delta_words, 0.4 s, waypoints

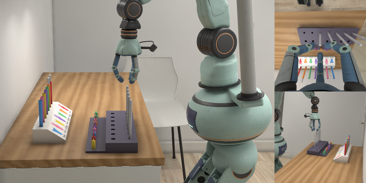R -27 359 1537, -1 100 0, -44 0 -90, 30, tips 0 -23 146, 20 11 146, -20 11 146. Base. Camera 558, 0 26 97, 100 -2 0

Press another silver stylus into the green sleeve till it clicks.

R left 1 down 31 away 1 close 10t500505500i495497500m505497500
